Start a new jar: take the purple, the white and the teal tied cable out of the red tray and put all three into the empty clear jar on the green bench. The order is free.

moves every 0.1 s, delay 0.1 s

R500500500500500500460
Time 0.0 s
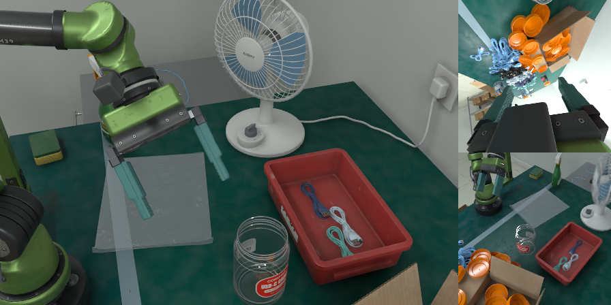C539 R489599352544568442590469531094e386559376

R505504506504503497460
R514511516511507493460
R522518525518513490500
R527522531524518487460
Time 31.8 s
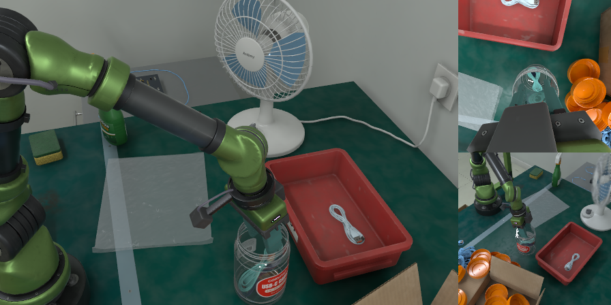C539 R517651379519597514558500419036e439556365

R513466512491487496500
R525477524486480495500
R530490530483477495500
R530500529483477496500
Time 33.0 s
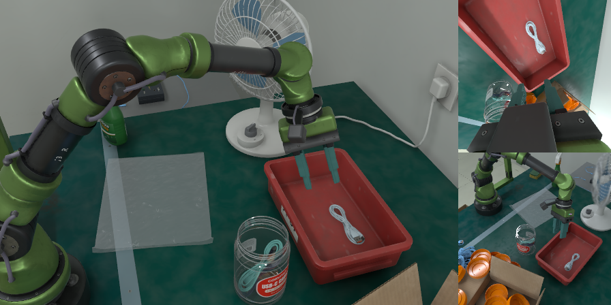C539 R546643405530591472595469504039e466570381

R525523524481480507500
R525527524481481507500
R521526520484485507500
R515522515489489505500
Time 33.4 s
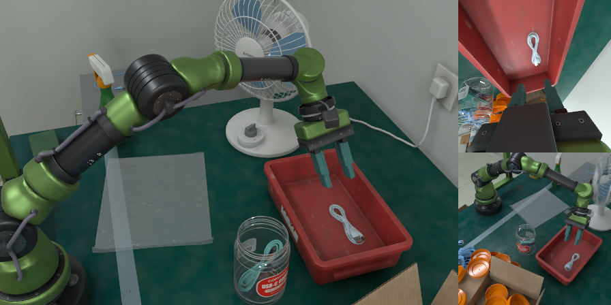C539 R557653416531584456591486538039e477588396

R508512508495494502500
R503504503
R501499500500500500500
hold
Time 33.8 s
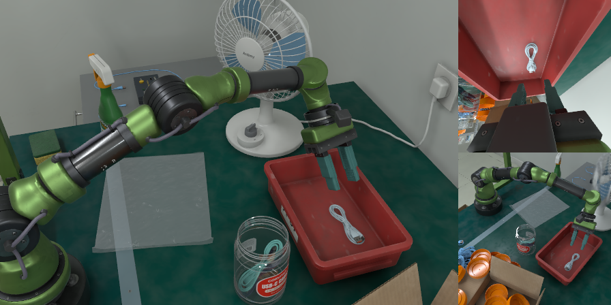C539 R561659420532581451588495548039e480599403

hold
hold
R502511500500501501500
R503522501499501502500
R503530501498501502500
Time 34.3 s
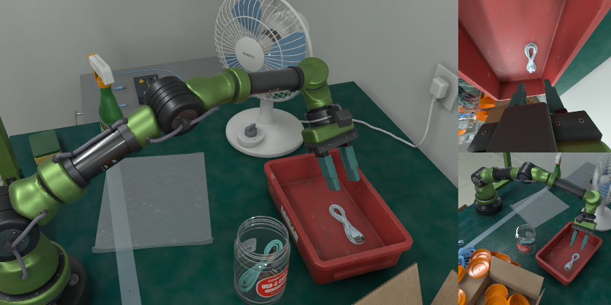C539 R561660420531581450588496547039e480601404

R503533501498501502500
R503533501499501502500
R502530501
R501523501
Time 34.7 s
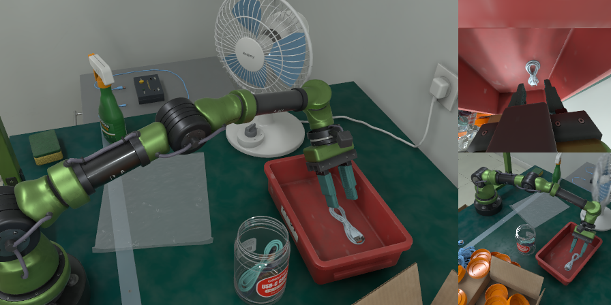C539 R562674420527581448589500546039e483613407

R500516501
R500508500
R500503500
hold
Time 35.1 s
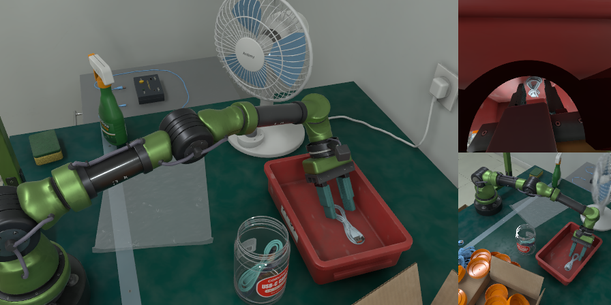C539 R562681420527581448589500546039e484618408

hold
R500501500500500500496
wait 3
R501501500500500500496
hold
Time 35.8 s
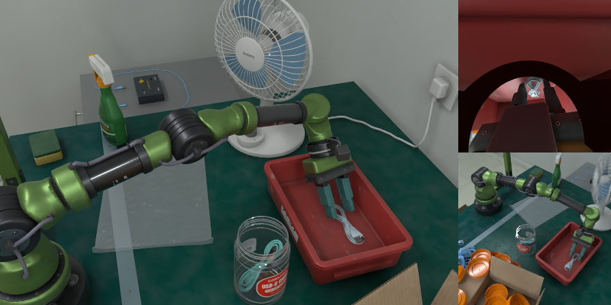C539 R562681420527581448589500546032e484618408

R500501500500500500496
hold
R500501500500500500496
hold
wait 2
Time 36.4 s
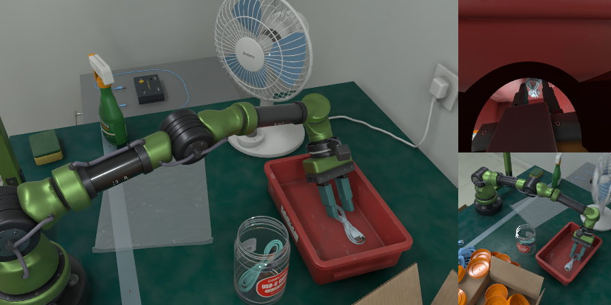C539 R562681420527581448589500546031e484618408

R500489500
R500474500501501500500
R500459500504503498500
R499452499507505496500
R496449497512509493500
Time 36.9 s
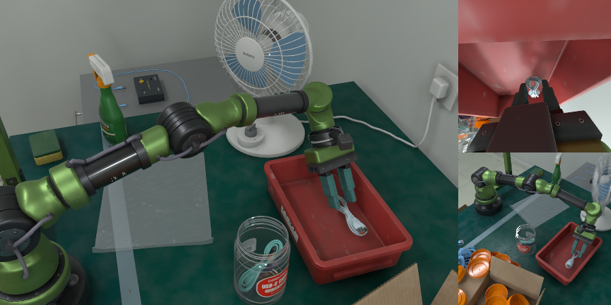C539 R562671420527582449590498544031e483612407

R493450495516513492500e491448472
R490454491518515492500e489449465
R487458488519516492500
R483463485520517493500
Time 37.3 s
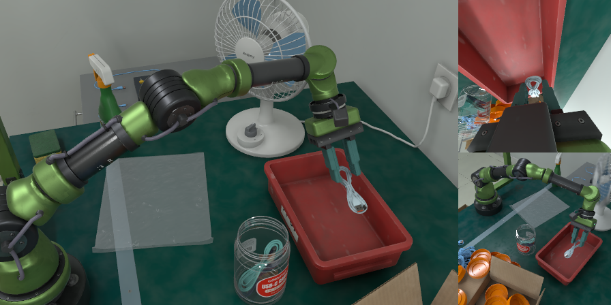C539 R560650418529588463594480526031e479591396

R480468482520517495500
R476474479519517497500
R474477477519518498500
R473480475519519500500
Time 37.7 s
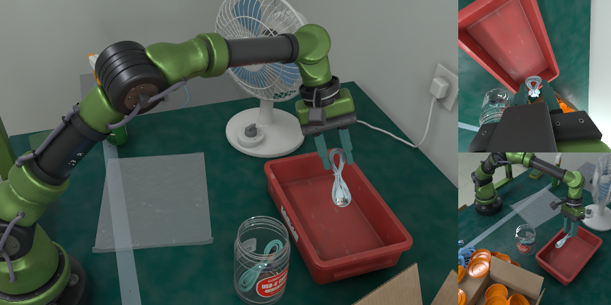C539 R551636411531593482595468495031e468573380

R472482473519519501500
R470483472519518502500
R468484470518518504500
R466488468517517505500
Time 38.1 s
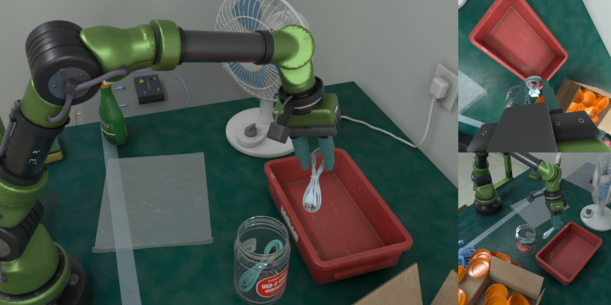C539 R539628400529596501588474461031e452561368

R466494468515515505500
R472501474511512505500
R481505482507508504500
R490504490
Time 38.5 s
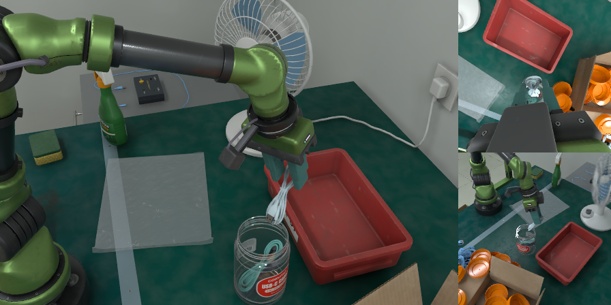C539 R525625387525596516578490438031e436555365

R497502496501501501500
hold
hold
hold
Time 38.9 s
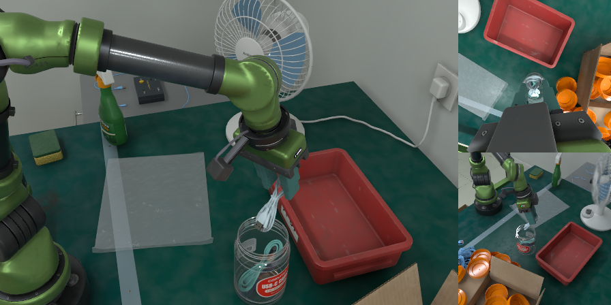C539 R523627385523596518576494435031e434554365

R496512497500499501500
R492526493500499502500
R491534492501500503500
R491535493502500502500
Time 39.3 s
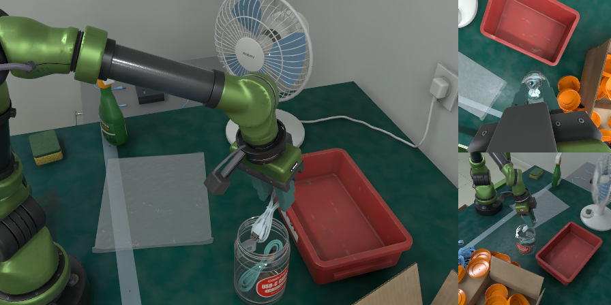C539 R521634383521596518576495436031e435554365

R493533494502500501500
R495529495502500500500
R496524497503500500500
R497520498503500500500
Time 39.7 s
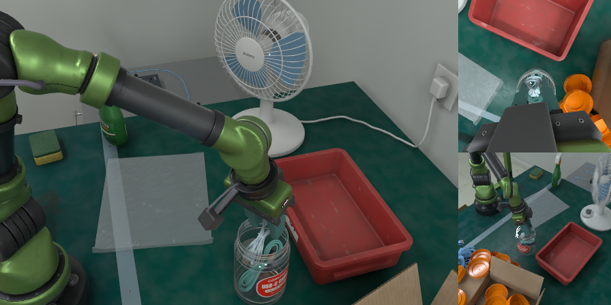C539 R518647381520596521576499435031e438555362

R498516499502500500500
R499514499502500500510
R500508499502500499505
hold
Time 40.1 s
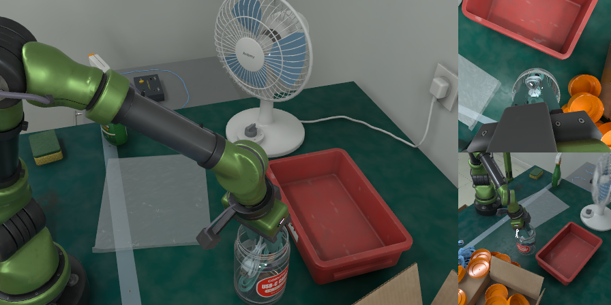C539 R517654380520595525576501435031e441557360

hold
hold
hold
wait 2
R499489499
